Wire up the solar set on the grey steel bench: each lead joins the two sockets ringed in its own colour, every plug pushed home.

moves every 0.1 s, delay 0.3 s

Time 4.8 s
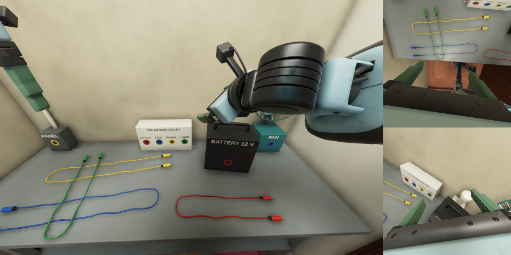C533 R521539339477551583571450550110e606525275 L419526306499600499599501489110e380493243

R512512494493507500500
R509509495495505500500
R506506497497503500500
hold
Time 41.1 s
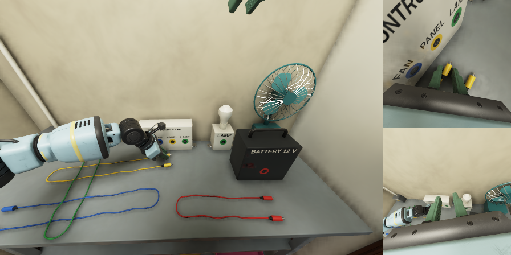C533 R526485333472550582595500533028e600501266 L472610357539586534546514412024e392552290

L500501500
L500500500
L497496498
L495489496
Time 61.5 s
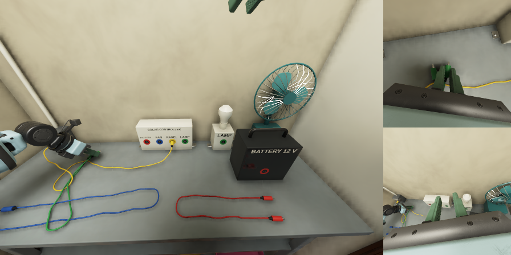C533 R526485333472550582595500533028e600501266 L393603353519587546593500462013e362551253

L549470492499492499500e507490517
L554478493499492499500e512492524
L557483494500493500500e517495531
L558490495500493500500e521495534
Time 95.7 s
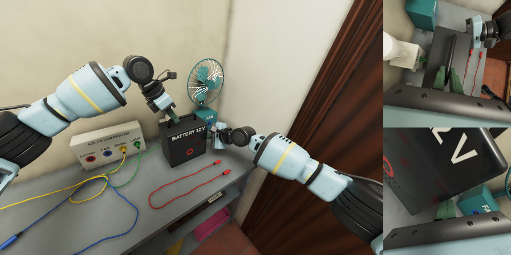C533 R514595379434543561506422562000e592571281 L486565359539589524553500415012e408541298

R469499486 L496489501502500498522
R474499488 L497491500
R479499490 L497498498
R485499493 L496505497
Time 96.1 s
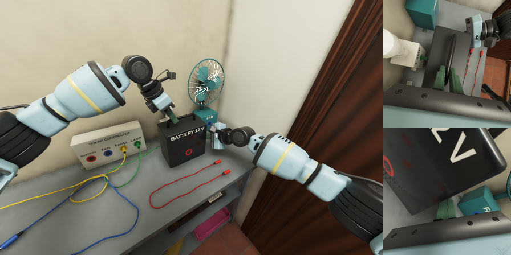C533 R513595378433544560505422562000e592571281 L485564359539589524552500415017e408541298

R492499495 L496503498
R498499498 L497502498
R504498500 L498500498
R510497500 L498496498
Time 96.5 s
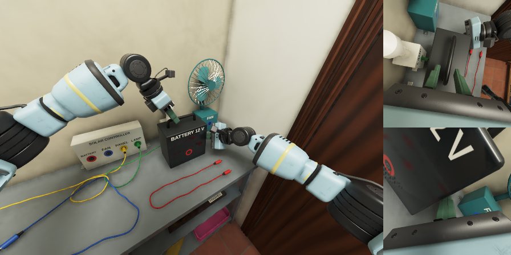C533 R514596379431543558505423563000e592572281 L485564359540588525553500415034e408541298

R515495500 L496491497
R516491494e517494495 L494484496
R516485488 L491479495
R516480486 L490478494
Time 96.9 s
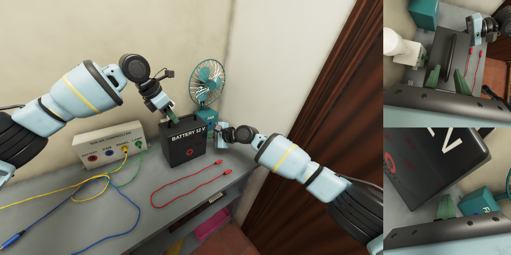C533 R518595379430543556504423564000e594573281 L484562358540588525553500415034e408541298

R515478486 L491480494
R512480490 L493483496
R508485493 L495488497
R503493496 L497494498
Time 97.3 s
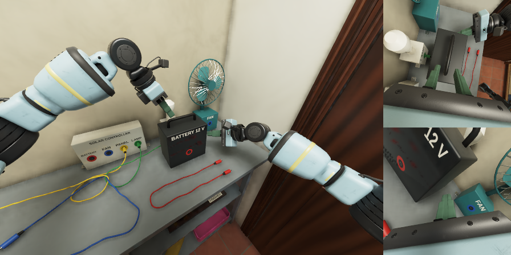C533 R525587374429543556504423564000e604569278 L480553356540588525553500415034e406537297

hold
hold
hold
hold
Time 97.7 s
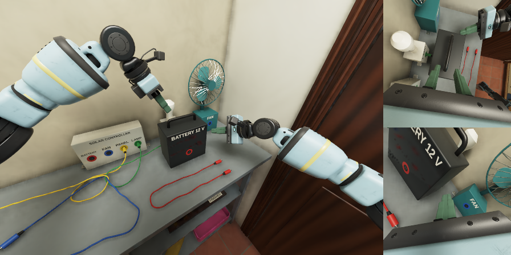C533 R527583372429543556504423564000e607567276 L479550355540588525553500415034e405536296

hold
L502500500
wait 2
R500499500
hold
R501498499500500500528 L501501500500500500494
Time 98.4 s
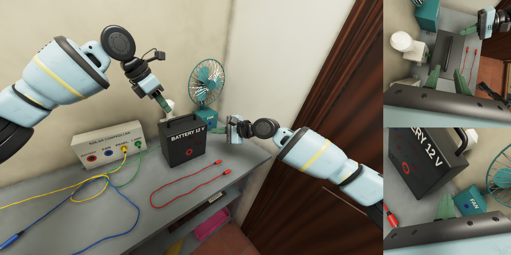C533 R527583372429543556504423564000e607567276 L480550355540588525553500415034e405536296

R506493493497501498500 L506504499
R512485486495503497500 L511508499500501499500
R519474478492505495500e522471491 L513508499
R523468471489505494500e524464488 L510507499500501499500
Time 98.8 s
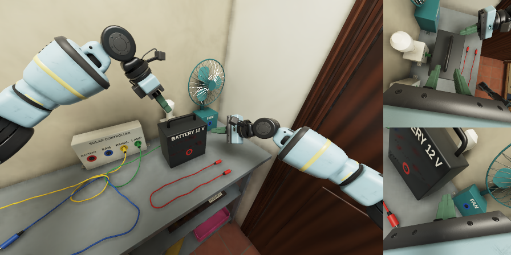C533 R527581370430544556504424565012e608566276 L480551355540588525553500415028e406536296

R526462466486506493500 L505503499
R527460462485507493500 L501501499
R528458461484507493500
R529459462485507494500 L500500500
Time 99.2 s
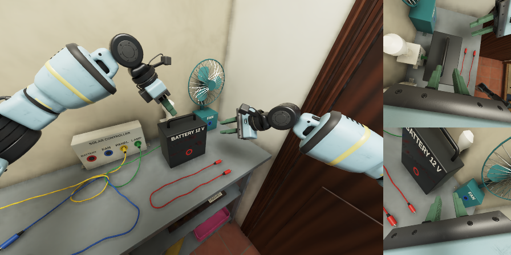C533 R537569359438558553504434575028e618553271 L484554355542588525551500414028e407538297

R527463467487505496500
R524469473490504497500
R519478481494502498500
R512485488e505490492
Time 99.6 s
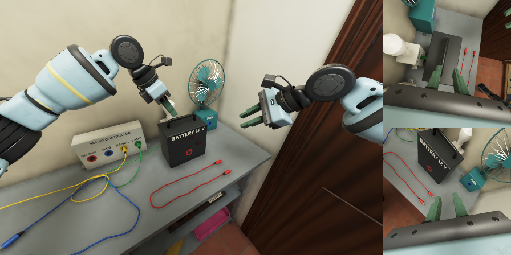C533 R549552343449573546508451587028e624540265 L485554355542587525551500414028e407538298

R506492495
R502497499
R500500500
hold
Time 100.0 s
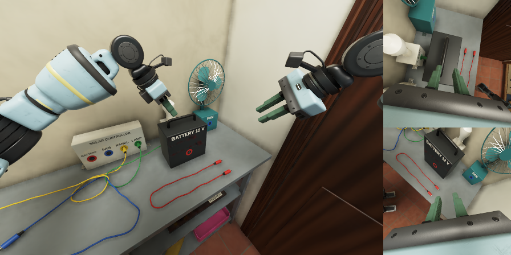C533 R555544338451576543509455589028e627535261 L485554355542588525551500414028e407538298

B500499501
B495495504
B486487509
B476479514
B470473518
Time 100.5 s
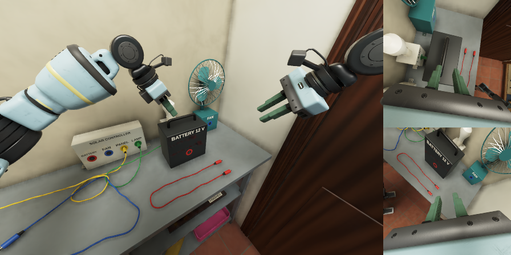C533 R555544337451576543508455589028e627535261 L485554355542588524551499414028e408538297

B468471519
B471474517
B478480513
B488489508
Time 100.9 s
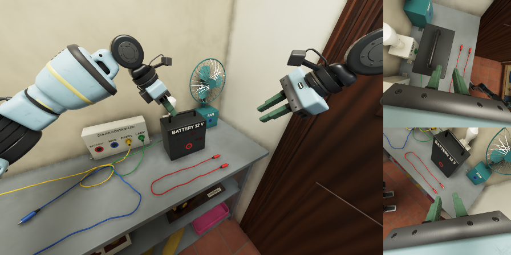C533 R555544338451576543508455589028e627536262 L485554355542587525551500414028e407538298

hold
hold
hold
hold
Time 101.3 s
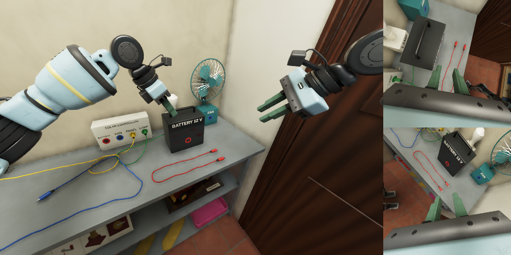C533 R555544338451576543508455589028e626536262 L485554355542587525552500414028e407538298

hold
hold
hold
L509507500500501499500
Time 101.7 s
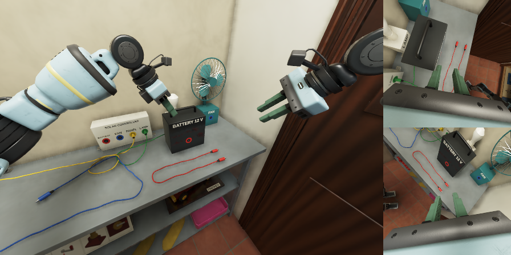C533 R555544338451576543508455589028e627536261 L485554355542588525551500414028e407538298

L520514499500502499500
L531522499501503499500
L537528500501503499500
L541535501500503499500
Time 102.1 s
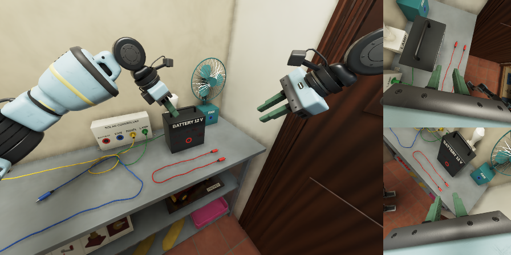C533 R555544338451576543508455589028e627535261 L489557355543587524550499414028e409539299

L542539503500503499500
L541542505501503500500e530517507
L538544508501503500500e529515505
L533546511500503500500
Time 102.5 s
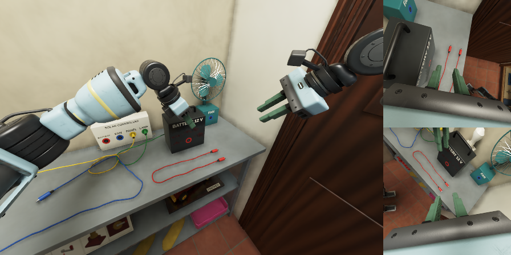C533 R555544338451576543508455589028e627535261 L505571355545586522546499411028e420546302

L528547514500502500500
L521541514
L514532512501501500500
L507522509
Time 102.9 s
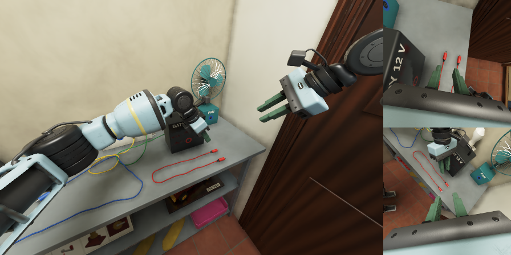C533 R555544338451576543508455589028e627535261 L519588359546587521542499409028e430552304

L504514506
L501507504
L501502501
hold
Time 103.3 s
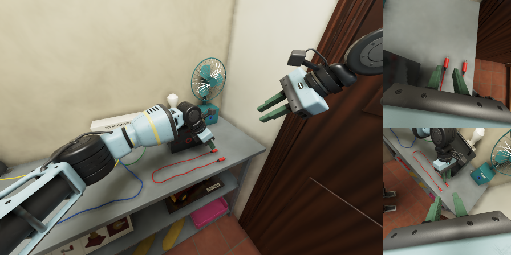C533 R555544338451576543508455589028e627535261 L524601364546587521541500409028e440559304

hold
hold
L503505501
L506510503
L508515503
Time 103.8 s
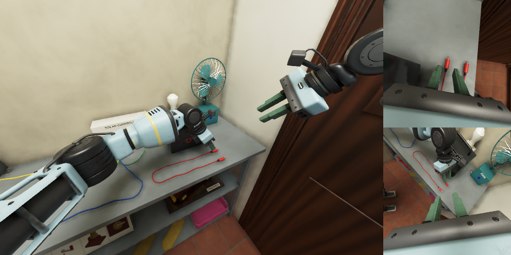C533 R555544338451576543508455589028e627536261 L524602364546586521541500409028e440560304

L508516503500501500500
L507516503
L505513503
L503509501
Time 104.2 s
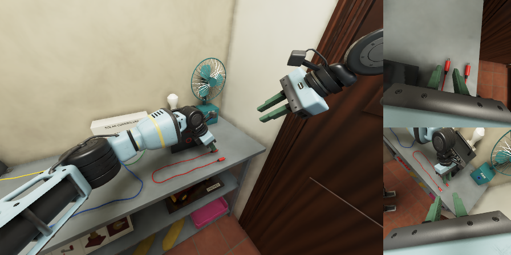C533 R555544338451576543508455589028e627535261 L527607365546587521541500409028e444562303

L501506501
hold
hold
hold
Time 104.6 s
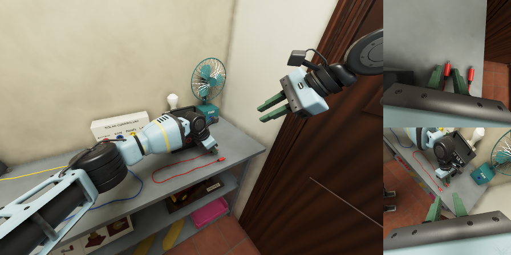C533 R555544338451576543508455589028e627535261 L529612366546587520540500409028e447564303

L500501500500500501472
hold
L500501501500500500500
hold
L498498500
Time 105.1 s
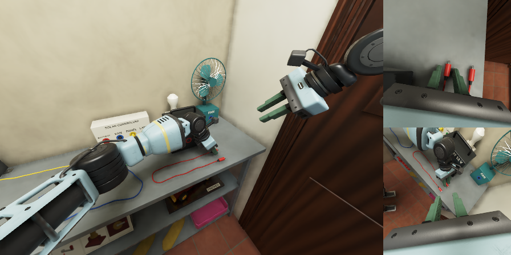C533 R555544338451576543508455589028e627536261 L529612366545587520540500408014e447564303

L496493499
L493485497500499500500e488491503
L489479495500498500500e482488503
L487479494500493500500
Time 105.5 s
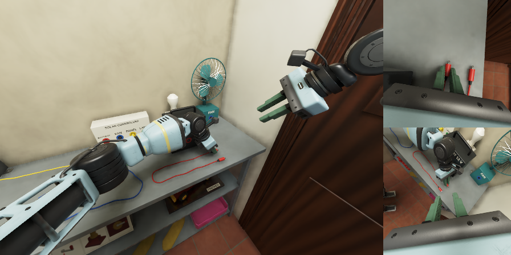C533 R555544338451576543508455589028e627536261 L528611366546587520540500408012e446564303

L489484496500484500500
L492491498500478500500
L494494499500476500500
L494496499500476500500
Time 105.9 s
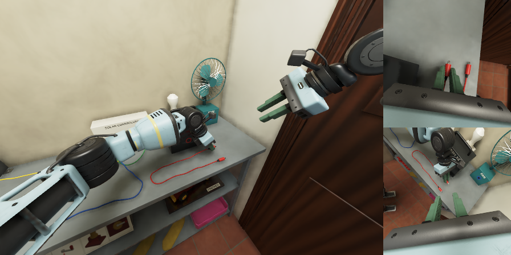C533 R555544338451576543508455589028e627536261 L524603364544587524548500412012e438559304

L494497499499476501500
L495498499499476501500e504493500
L496498499500476500500e507493501
L495499499500476500500e508495500
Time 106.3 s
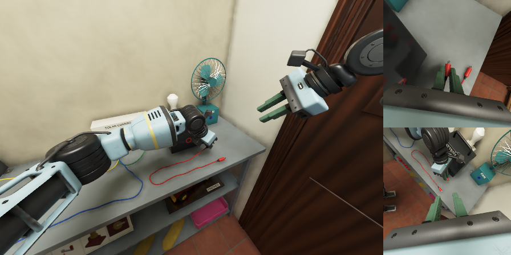C533 R555545338451576543508455589028e627536261 L521601363533587538575501434012e437557304

L494499499500476500500
L493499498500476500500
L493499497500476500500
L493499497500476500500
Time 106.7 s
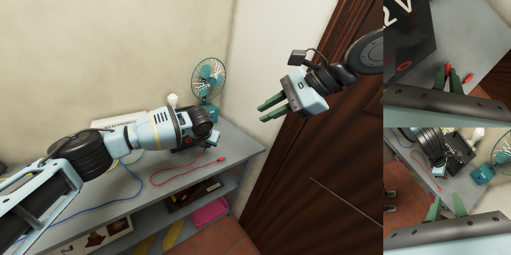C533 R555544338451576543508455589028e627535261 L519600363517587546593501464012e441555304

L493499497500476500500
L492499496500476500500
L491500495500476500500e514496499
L490500495500478500500
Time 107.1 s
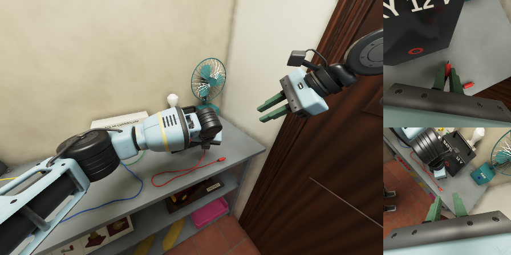C533 R555545338451576543508455589028e627536261 L516600362500587550600501499012e446555304

L489500495500481499500
L489501494500485499500
L489502494500490500500
L491501496500494500500
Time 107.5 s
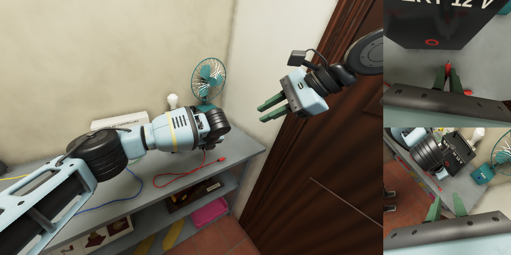C533 R555544338451576543508455589028e627535261 L512599360485587548596501529012e450554304

hold
hold
hold
L500500499
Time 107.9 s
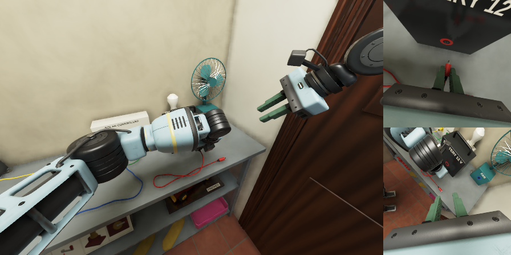C533 R555544338451576543508455589028e627535261 L508600357478587544589500545012e449555304

hold
hold
hold
L495500505
L490499509
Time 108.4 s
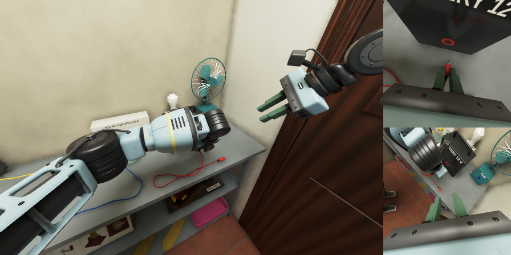C533 R555544338451576543508455589028e627536261 L508600357478587544589500545012e449555304

L487499511
L489499511
L490500512
L491500511
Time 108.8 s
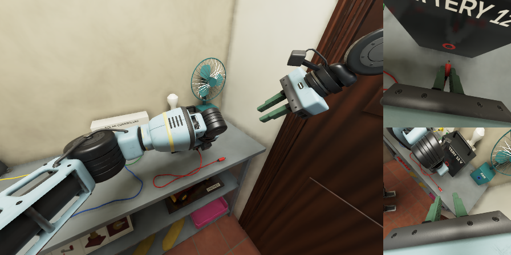C533 R555544338451576543508455589028e627535261 L504600360478587544589500545012e447555304

L494500509
L496500506
L498499506
L497499506
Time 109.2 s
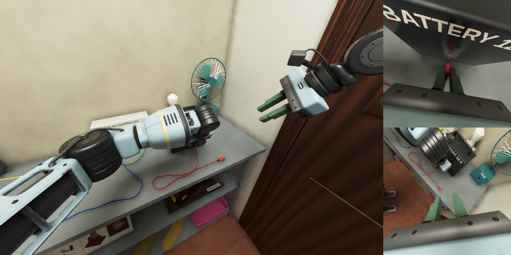C533 R555544338451576543508455589028e627535261 L500600365478587544589500545012e445555304

L497500507
L496500509
L495500510
L494500512
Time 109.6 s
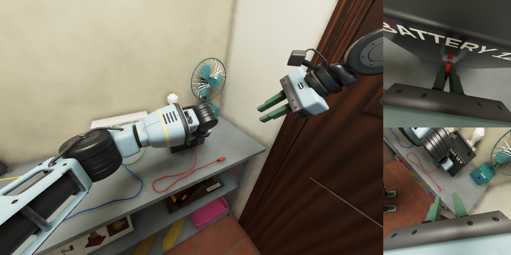C533 R555544338451576543508455589028e627536261 L500600367478587544589500545012e445555304

L494500512
L493499513
L493499514
hold
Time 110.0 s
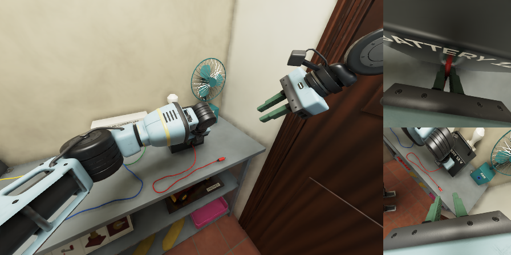C533 R555544338451576543508455589028e627536262 L499600369478588542589501545012e446555305

L494499511
L495499509
L496499506e496496501
L497499505
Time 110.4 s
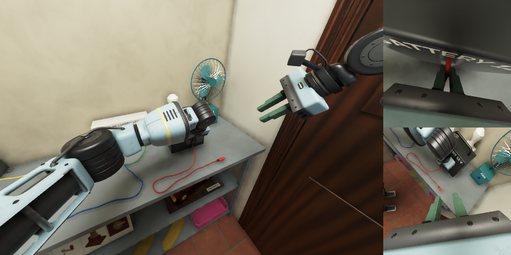C533 R555544338451576543508455589028e626536262 L499600369478588542589501545012e446555305

L497499504
hold
hold
L498499504502500500516
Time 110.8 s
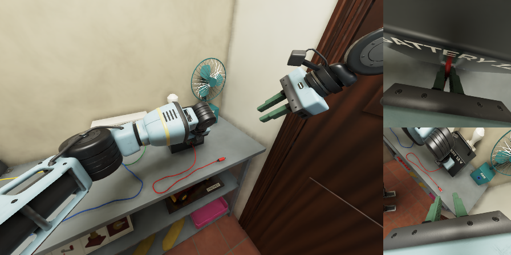C533 R555544338451576543508455589028e627536261 L499600368478588543589500545012e446554304

L498499503
L499500502
L501500498
L502496496500500501500
L502491495
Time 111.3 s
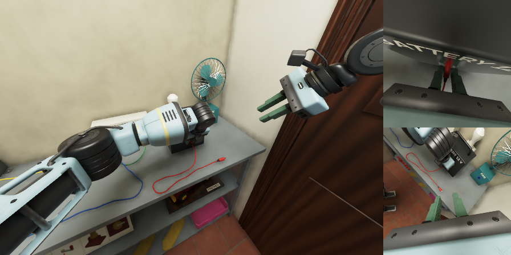C533 R555544338451576543508455589028e627535261 L498599369478587544589499545028e445554304

L504486493
L505482491500501500500
L509479488500508500500
L512480486500515500500
